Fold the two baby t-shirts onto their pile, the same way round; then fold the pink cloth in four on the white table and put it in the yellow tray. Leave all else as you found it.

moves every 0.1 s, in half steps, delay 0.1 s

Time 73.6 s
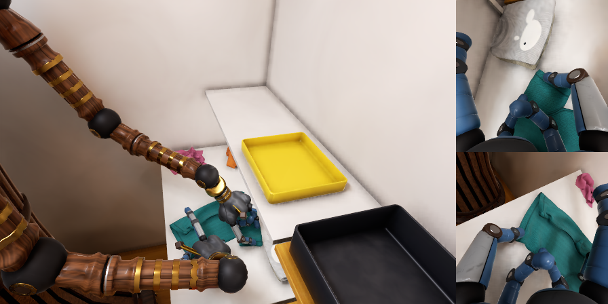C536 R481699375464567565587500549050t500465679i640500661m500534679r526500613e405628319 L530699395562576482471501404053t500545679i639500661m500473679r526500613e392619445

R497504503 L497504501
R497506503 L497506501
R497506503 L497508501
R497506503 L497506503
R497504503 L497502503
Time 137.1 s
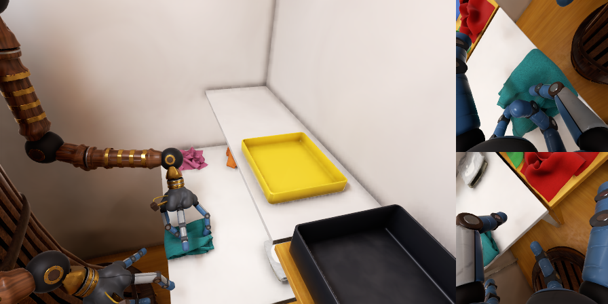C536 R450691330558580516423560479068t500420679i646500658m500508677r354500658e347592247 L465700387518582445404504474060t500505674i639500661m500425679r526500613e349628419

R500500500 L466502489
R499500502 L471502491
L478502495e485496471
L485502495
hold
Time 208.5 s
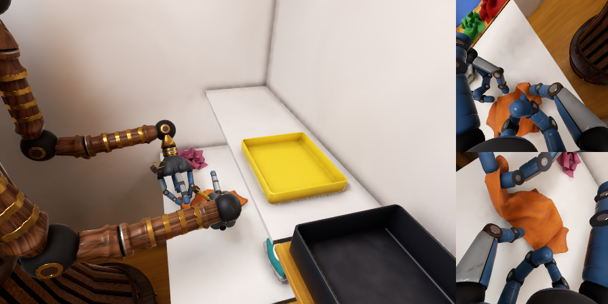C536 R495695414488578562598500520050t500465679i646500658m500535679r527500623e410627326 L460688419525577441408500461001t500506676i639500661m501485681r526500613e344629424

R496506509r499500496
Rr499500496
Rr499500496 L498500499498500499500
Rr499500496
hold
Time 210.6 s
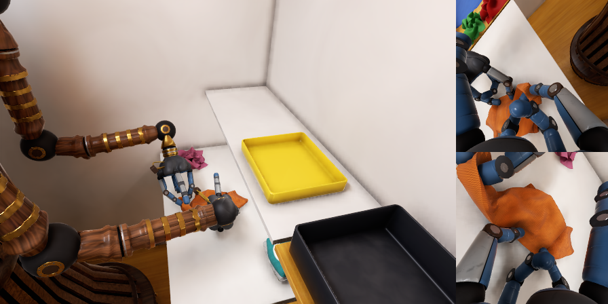C536 R495701418492577564599500511049t500465679i646500658m501534679r526500613e409627327 L460688419526576441408500461001t500506676i639500661m501485681r526500613e345629424

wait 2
Rm499494501
Rt500509501
hold
Rm498494500
Rm499494500
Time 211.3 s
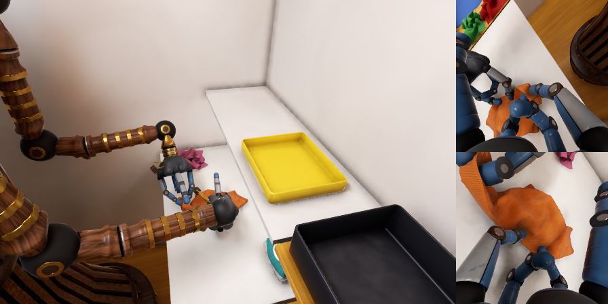C536 R495701418492576564599501511036t500472680i646500658m501528680r526500613e409627327 L460688419526576441408500461001t500506676i639500661m501485681r526500613e345629424

Rm499494500
Rm499494500
Rm499494500
Rm499494500
Rm499494500
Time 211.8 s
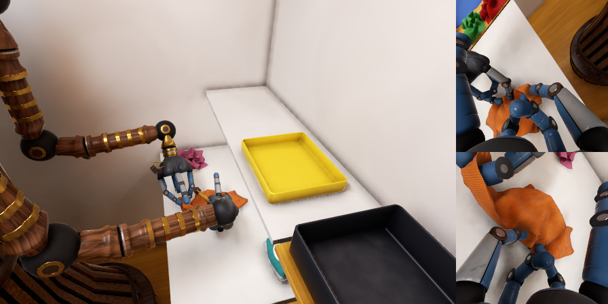C536 R495701418492576564599501511026t500473680i646500658m501519680r526500613e409627327 L460688419526576441408500461001t500506676i639500661m501485681r526500613e345629424

Rm499494499
Rm499492498
Rm499491497
Rm499492496
R498502499
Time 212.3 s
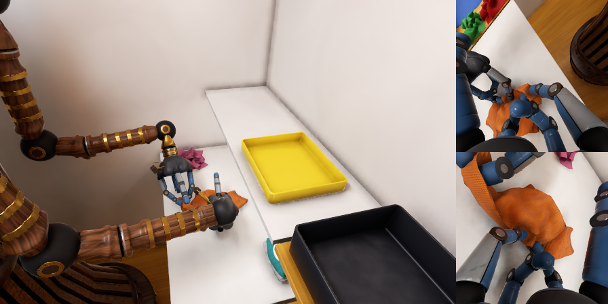C536 R495701418492576564599501511016t500474679i646500658m501509678r526500613e409627327 L460688419526576441408500461001t500506676i639500661m501485681r526500613e345629424

R498498499
Rt500501500
Rt500502500
hold
hold
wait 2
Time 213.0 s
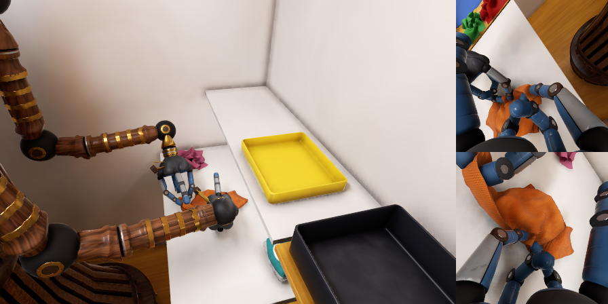C536 R495701418493577564599500511011t500476680i646500658m500506676r526500613e409627327 L460688419526576441408500461001t500506676i639500661m501485681r526500613e345629424

Rt500507501
hold
Rt500509499
Rt500513495
Rt500514494
hold
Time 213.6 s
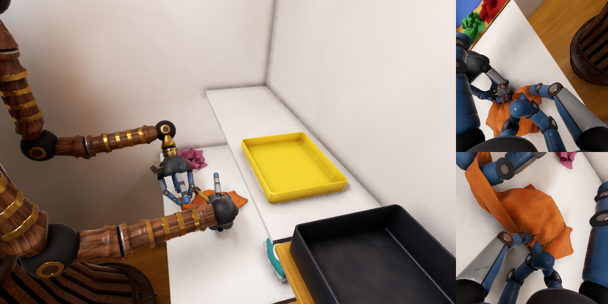C536 R495701418492577564599500511002t500485680i646500658m500507676r526500613e409627327 L460688419526576441408500461001t500506676i639500661m501485681r526500613e345629424

hold
hold
Rt500508496
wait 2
R495490498500502500500 L494492499502500496500
R492480494499506502500 L488486501504502495500
R487470490499508502500 L484480502505504494500
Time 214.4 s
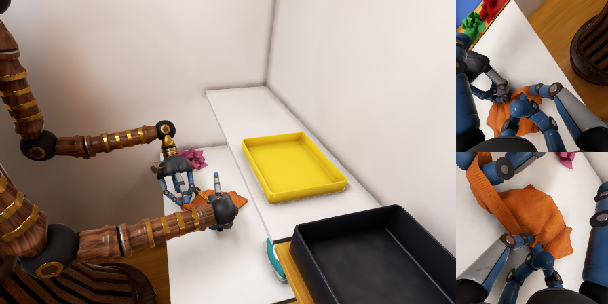C536 R495700417493577564599501510001t500489679i646500658m500509677r526500613e407628326 L460687419527577441408502461001t500506676i639500661m501485681r526500613e343629423

R483460488501512503500 L480476500507506490500
R479450484500516504500 L478468501510508487500
R476444480499520506500 L476464505514512484500
R475444478499522506500 L481462507517514481500
R474448475499524506500 L485464509520514480500
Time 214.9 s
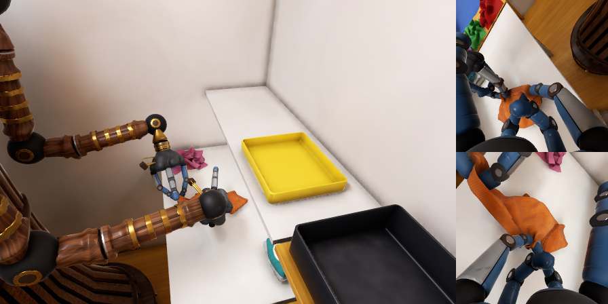C536 R490687413500577564600505495001t500489679i646500658m501510677r526500613e395629321 L454680420531579447406516469001t500506676i639500661m500485681r526500613e335628417

R474454475500524509500 L488468512521516479500
R475460478500524509500 L489470510521516479500
R479464479499524508500 L489472510521516479500
R479464478499526508500 L489472510521516479500
R479464478500526509500 L491472511519516478500e468494499
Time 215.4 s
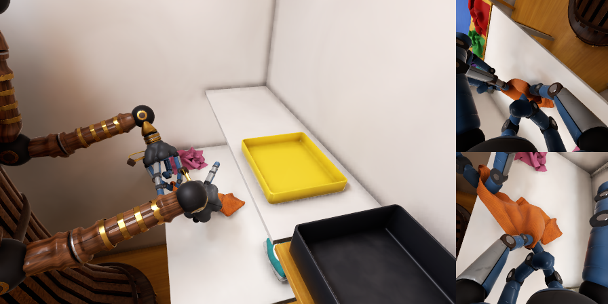C536 R485677407508578562596511474001t500489679i646500658m501510678r526500613e386629317 L452672423539581456408537487001t500506676i639500661m500485681r526500613e329626414

R477464479500526509500 L491472509520516480500e471496502
R476464480500530509500 L491472509521518483500e479496502
R475464482500532509500m499495498 L495472511522518486500
R474464484500532509500 L499470508523520488500
R476464485503530508500 L502470510524520491500
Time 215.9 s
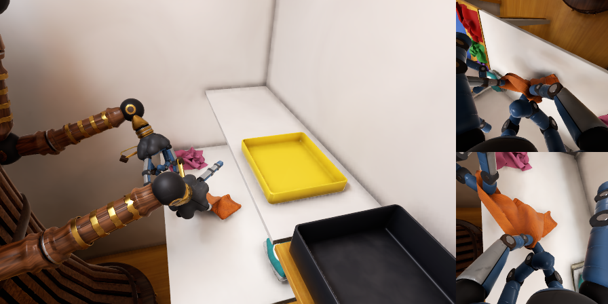C536 R478666401519579558582520446002t500489679i646500658m501510678r526500613e372627313 L451664427547581466417554513001t500506676i639500661m500485681r526500613e322625414

R478466486503530508500 L507472510524520491500
R479468488502530505500 L511474509525520489500
R479472488502528505500 L512476508523522488500
R478474490502526505500 L514476508522520486500
R482476492503526503500 L516478509523520484500
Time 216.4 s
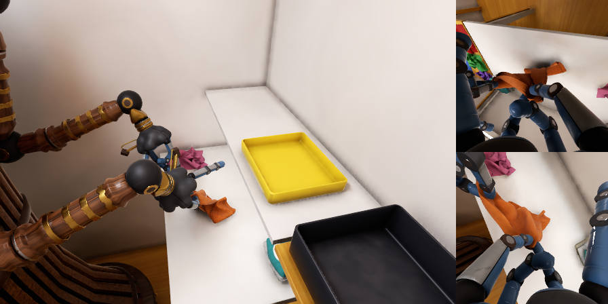C536 R473657397530579553562526426002t500490679i646500658m501511678r526500613e363625311 L453657430549583475428556542001t500506676i639500661m500485681r526500613e323626417

R484478493503526503500 L518482508520520485500
R487482494503522503500 L517486506517518486500
R488486497502516501500 L515488505513514486500
R492490499500512500500 L509490504509510489500
R495494498500508500500 L505494502506508492500
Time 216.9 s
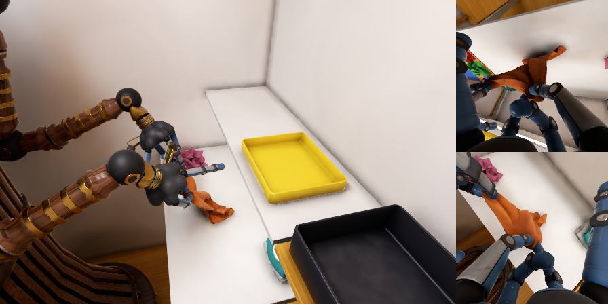C536 R470652396538579548546529416002t500490679i646500658m501511678r526500613e357624310 L459652432557580479444556561001t500506676i639500661m499485681r526500613e323626419

R496496498 L502496501504504495500
R496498498500502500500
hold
hold
hold
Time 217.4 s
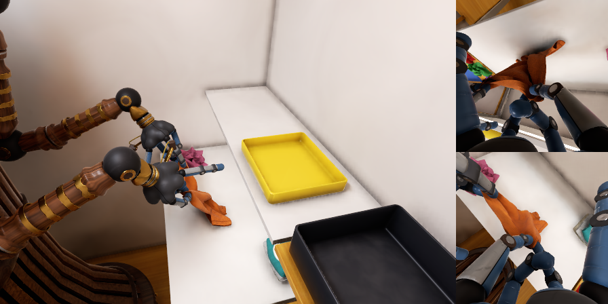C536 R470652395539579547543529414002t500490679i646500658m501511678r526500613e356623311 L459652433558579480447556564001t500506676i639500661m499485681r526500613e323626419

hold
R498498499
R498496499 L498498499
R498488499e500490500 L499490497e501492498
R498478499e500478500 L499476497e501478498
R498466499e500464500 L498464499e500464500
R498456499e500458500 L497456501e502460501
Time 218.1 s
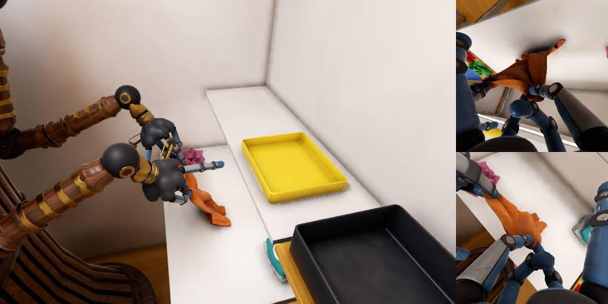C536 R470649395539579547543529415002t500490679i646500658m501511678r526500613e356621311 L459648432558579480447556564001t500506676i639500661m499485681r526500613e323624419

R498446499e504458502 L498446499e504458502
R498446499e504460502 L498446499e504460502
R498454499e502460501 L498454499e502460501
R498460499e500460500 L498458499e502460501
R498458499e500460500 L498458499e502460501
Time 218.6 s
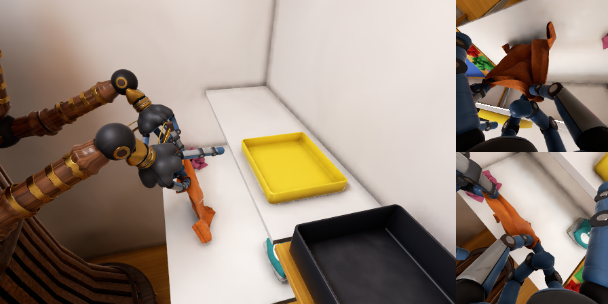C536 R470634395539579547543529415002t500490679i646500658m501511678r526500613e357608311 L459634433558579480447556564001t500506676i639500661m499485681r526500613e323610419

R498460499e498460499 L498460499e500460500
R498460499e498460499 L498462499e500460500
R498460499e500460500 L498460499e500460500
R498460499e500460500 L498460499e500460500
R499460497e500460500 L498458499e500460500
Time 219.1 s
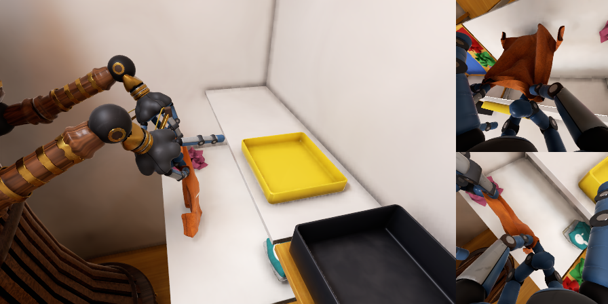C536 R470623396539579547543529415002t500490679i646500658m501511678r526500613e357597311 L459623433558579480447556564001t500506676i639500661m499485681r526500613e323599419

R499460497e498458499 L498460499e500460500
R498458499e498458499 L498458499e500458500
R498460499e498458499 L497460497e500458500
R498466499e496458498 L496466498e496458498
R496478498e496468498 L498478499e496468498
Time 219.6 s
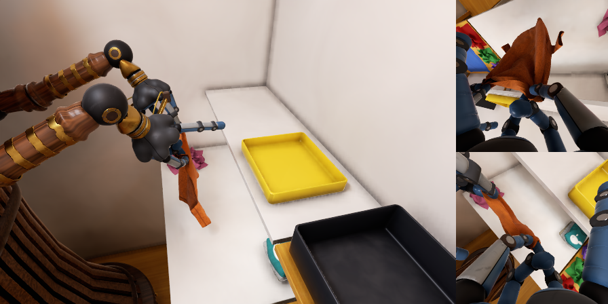C536 R470614395539579547543529414002t500490679i646500658m501511678r526500613e356588311 L459614432558579480447556564001t500506676i639500661m499485681r526500613e323590419

hold
hold
hold
hold
hold
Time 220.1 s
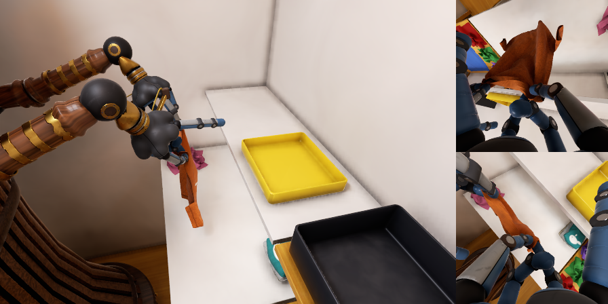C536 R470612395539579547543529414002t500490679i646500658m501511678r526500613e356584311 L460612433558579480447556564001t500506676i639500661m499485681r526500613e323586419

hold
hold
R498498499
hold
hold
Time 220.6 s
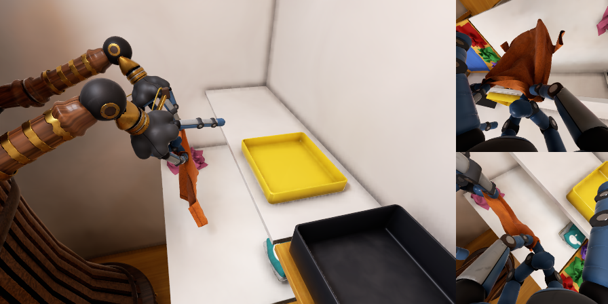C536 R470612395539579547543529415002t500490679i646500658m501511678r526500613e356584311 L459612433558579480447556564001t500506676i639500661m499485681r526500613e323586419

hold
hold
hold
hold
hold
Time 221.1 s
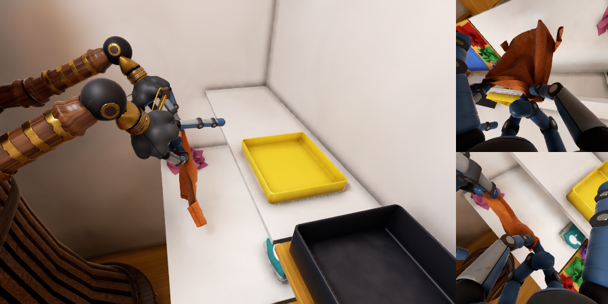C536 R470612395539579547543529415002t500490679i646500658m501511678r526500613e356584311 L459612433558579480447556564001t500506676i639500661m499485681r526500613e323586419

hold
hold
hold
hold
hold
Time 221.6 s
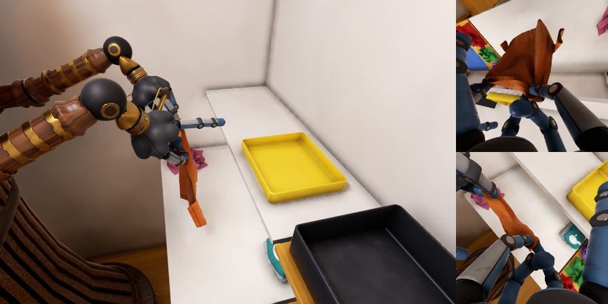C536 R470612395539579547543529415002t500490679i646500658m501511678r526500613e356584311 L460612433558579480447556564001t500506676i639500661m499485681r526500613e323586419

hold
hold
hold
hold
hold
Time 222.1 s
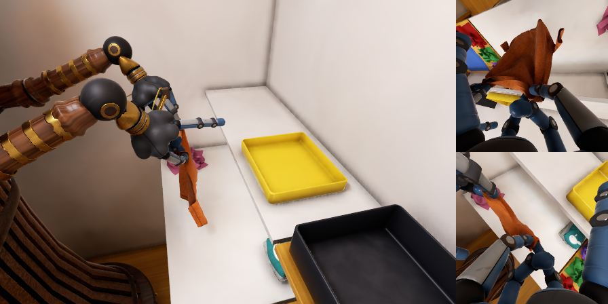C536 R470612395539579547543529415002t500490679i646500658m501511678r526500613e356584311 L459612433558579480447556564001t500506676i639500661m499485681r526500613e323586419

hold
hold
hold
hold
hold
hold
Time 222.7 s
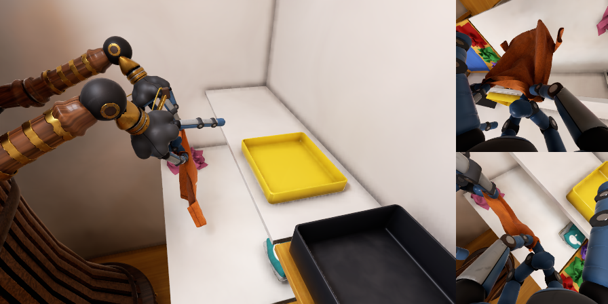C536 R470612395539579547543529415002t500490679i646500658m501511678r526500613e356584311 L459612433558579480447556564001t500506676i639500661m499485681r526500613e323586419

hold
hold
hold
hold
hold
hold
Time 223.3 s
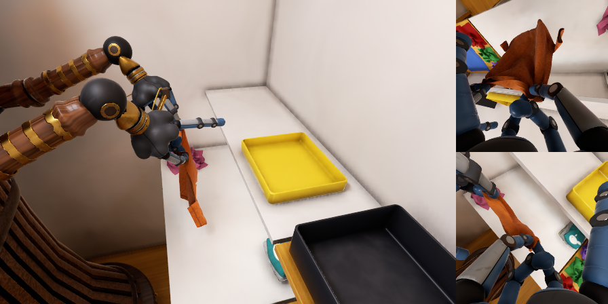C536 R470612395539579547543529415002t500490679i646500658m501511678r526500613e356584311 L459612433558579480447556564001t500506676i639500661m499485681r526500613e323586419

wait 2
R496500498502500496500 L496500498500500496500
R495500498503500493500 L494502499501500492500
R493500497508502488500 L491506500504500486500
R493500497509502484500 L491506500504500482500
R488504497509504480500 L489508500502498477500
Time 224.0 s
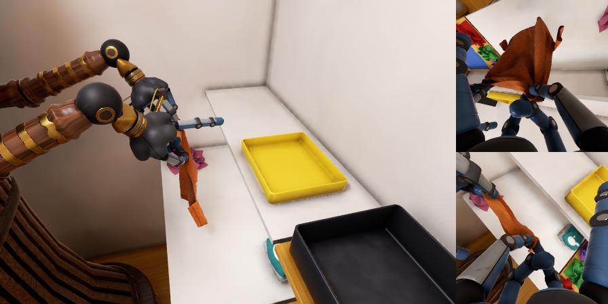C536 R470612395543576549544530415002t500490679i646500658m501511678r526500613e352582309 L459613433562576480450558565001t500506676i639500661m499485681r526500613e319585417

R488504497511504476500 L488512501501496474500
R489504495513504475500 L488514503502496472500
R492504494513504475500 L488512503502496472500
R493506497511504476500 L488510501500496476500
R493504497509504480500 L490510502500496480500
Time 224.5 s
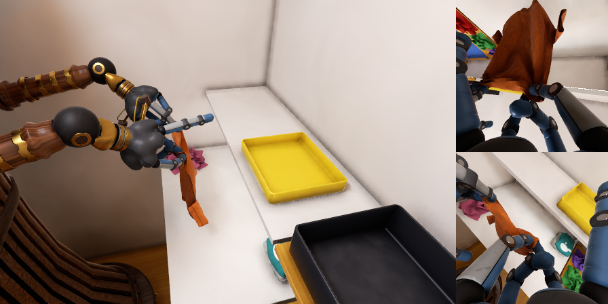C536 R468613395558560554547529417002t500490679i646500658m501511678r526500613e338575303 L457615433578560483463567565001t500506676i639500661m499485681r526500613e304579412

R495502498508502486500 L495508502500496485500
R495502498507502490500 L495506502499498488500
hold
hold
hold
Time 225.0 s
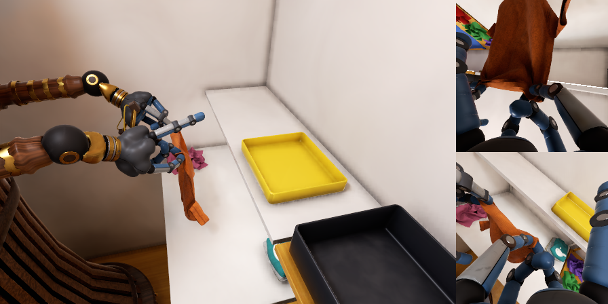C536 R467613394566550556549529417002t500490679i646500658m501511678r526500613e332571299 L456617434585550484470571564001t500506676i639500661m499485681r526500613e297576412

L501500498
hold
R501500498 L501500498
L501500498
L501500498
R500500500
hold
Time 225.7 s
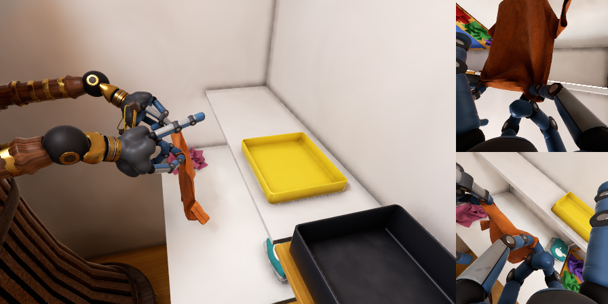C536 R467613394566550556549529417002t500490679i646500658m501511678r526500613e333571299 L456617434585550484470571564001t500506676i639500661m499485681r526500613e298576412

hold
hold
R543506511 L543504511
R589512522 L589512522
R610516528e603554533 L610516530
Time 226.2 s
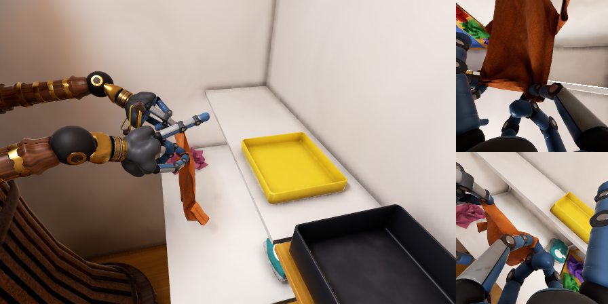C536 R475614397567549556549528417002t500490679i646500658m501511678r526500613e341577303 L465618436586549484471571564001t500506676i639500661m499485681r526500613e307581415

R608518529 L605518530
R586524523 L586526523
R557534515 L557536515
R518562504 L517560506
R485586493 L484586497e500500496
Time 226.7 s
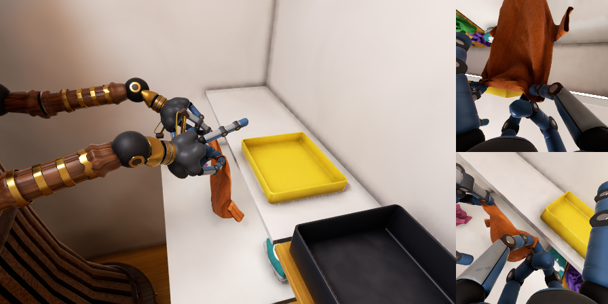C536 R497622403566550556549529417002t500490679i646500658m501511678r526500613e359584309 L486626442585549484471571564001t500506676i639500661m499485681r526500613e325587422

R463598490 L461598489
R455592488 L456592487
R466566489 L466566489
R481536494 L479536497
R490514498 L490516498
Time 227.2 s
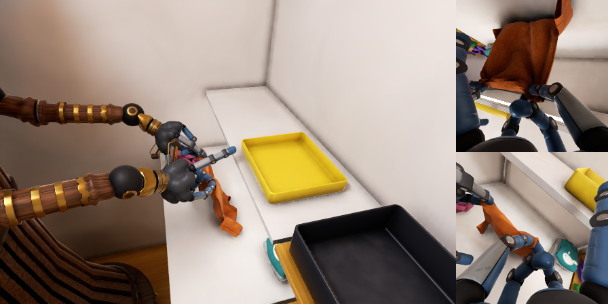C536 R488645400566549556549529417002t500490679i646500658m501511678r526500613e357583306 L477648439586549484471571564001t500506676i639500661m499485681r526500613e321586421

hold
hold
hold
hold
L498498499500498500500
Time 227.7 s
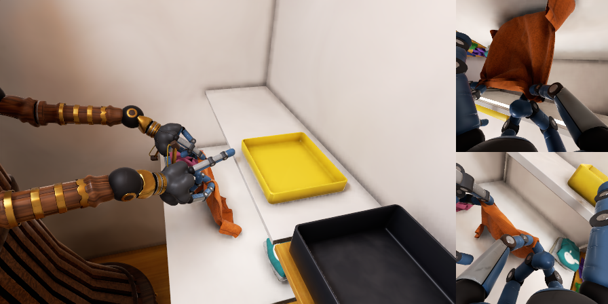C536 R488645400566550556549529417002t500490679i646500658m501511678r526500613e356583306 L477649439585550484470571564001t500506676i639500661m499485681r526500613e321586421

L498498499
R498498499
hold
hold
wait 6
R493500497497500501500 L493502497501500503500
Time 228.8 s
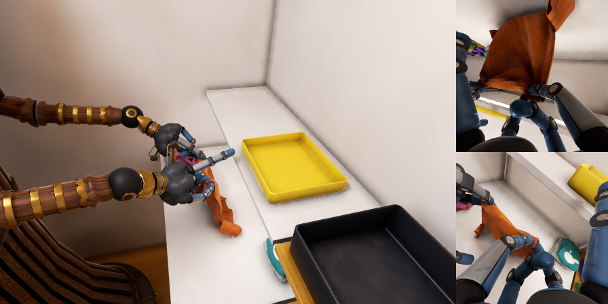C536 R488645400566550556549529417002t500490679i646500658m501511678r526500613e356583306 L477649439585550485470571563001t500506676i639500661m499485681r526500613e321586421

R485504495497500503500 L485506495503500503500
R478508495496500505500 L476508494502500505500
R472512494493500506500 L473512492503500508500
R465518491492500507500 L467516490503500512500
R459524488493500510500 L461522489501500513500
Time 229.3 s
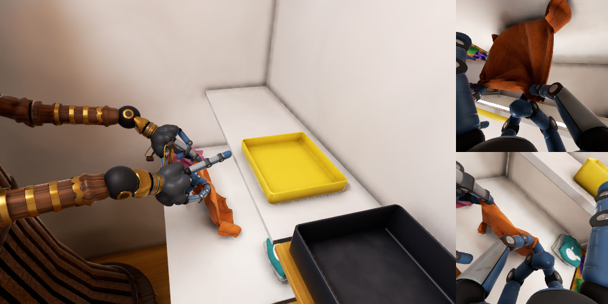C536 R482648399564555554548527416002t500490679i646500658m501511678r526500613e352582307 L472652438583555486466568565001t500506676i639500661m499485681r526500613e317585419

R459524488492500512500 L459524488501500513500
R461526489492498512500e485494495 L459526488501502513500
R461528489494498513500e491494491 L461528489499502513500
R463530490494498513500e493496492 L463530490498502514500
R466530489496498514500 L465530491498502514500
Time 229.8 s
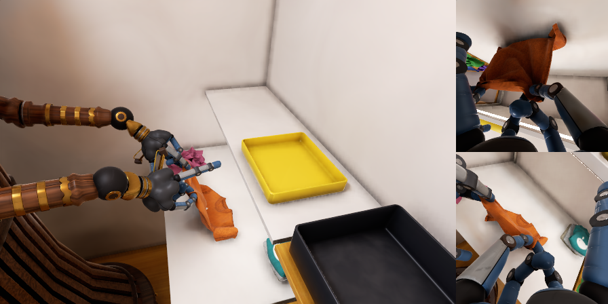C536 R472656396557565551545527415002t500490679i646500658m501511678r526500613e348580306 L461660435575565485458564565001t500506676i639500661m499485681r526500613e313583416

R466532489496498514500 L465532491496504514500
R465532491496496514500 L467532492496504514500
R467534492496496514500 L467534490496502514500
R467534490495496515500 L467534490495502515500
R467534490495498515500 L467534490497504516500
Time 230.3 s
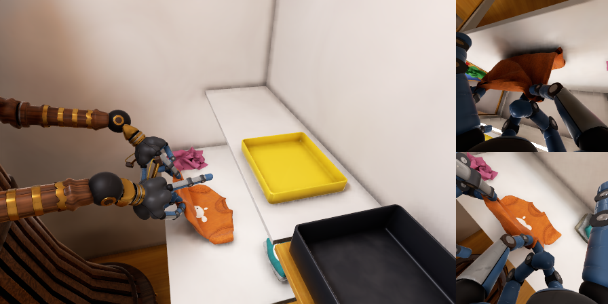C536 R462665393547573549544529415002t500490679i646500658m501511678r526500613e347580305 L452669432565573481452560564001t500506676i639500661m499485681r526500613e312583416

R469534491495498515500 L468534492497504516500
R469534491495496515500 L468534492497504516500
R473530492496496514500 L473530492498502514500
R478526495495498511500 L479524493500502511500
R485518495496498509500 L485518495499502508500
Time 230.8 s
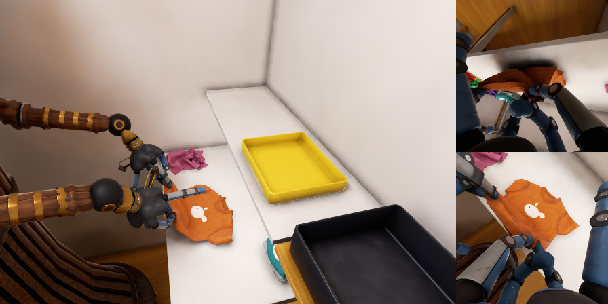C536 R454675391535581547543531415002t500490679i646500658m501511678r526500613e348580305 L443678430554581477446554564001t500506676i639500661m499485681r526500613e313583416

R488512497 L488514497499502508500
R493506497498500504500
L498500499
R500498500
hold
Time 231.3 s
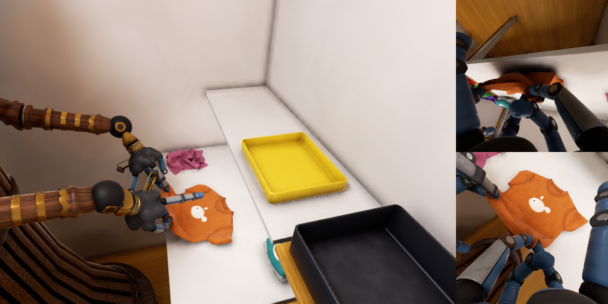C536 R452677390532583546542531415002t500490679i646500658m501511678r526500613e348580305 L441681430551583476444553564001t500506676i639500661m499485681r526500613e314583417

hold
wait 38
R496492498 L496490500
R494484499 L493480501
R492474499 L489472500e489494486
R488464497 L487464501
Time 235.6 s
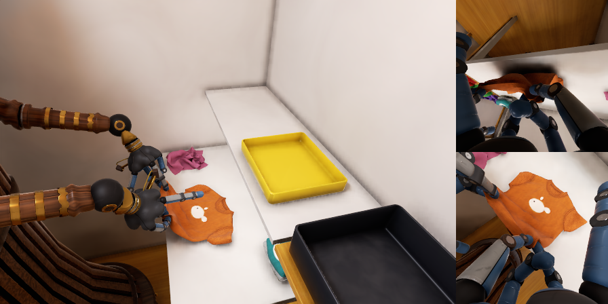C536 R451675390532583546542531415002t500490679i646500658m501511678r526500613e347580305 L440678430550583476444552564001t500506676i639500661m499485681r526500613e312583415

R484454497501500503500 L485452500499500502500
R483448499 L485444500
R483446499499498502500e482490487 L483442499499500502500
R484444497499498502500e484490486 L483442499
R486442496 L486440498497500501500
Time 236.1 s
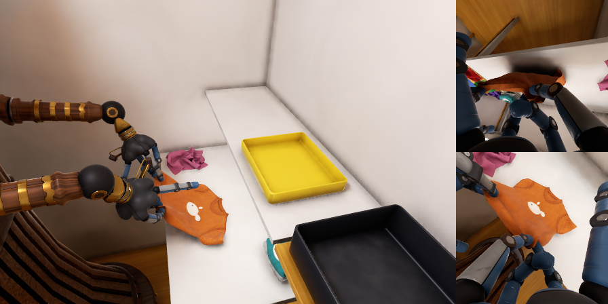C536 R448663390531583546542532415002t500490679i646500658m501511678r526500613e342577303 L437666430549584476443552564001t500506676i639500661m499485681r526500613e307580413

R485444495501500503500 L485442495
R486444498 L485442495499502502500
R486442498501500503500 L486442496498502504500
R485442495501498503500 L486442496497502501500
R487442494501498503500 L486442496497502501500
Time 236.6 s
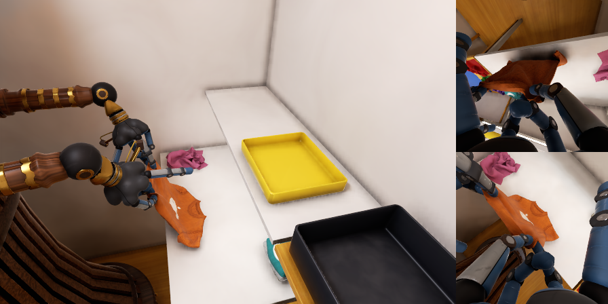C536 R443647389529584547541533415002t500490679i646500658m501511678r526500613e336574301 L432650429548584475443552564001t500506676i639500661m499485681r526500613e302578412

R487442494 L486442496497500501500
R486440496e489492491 L486442496497500501500e492494490
R486440496502500501500 L486442496e492494490
R486444496 L486442496e492494494
R486450496 L489450495
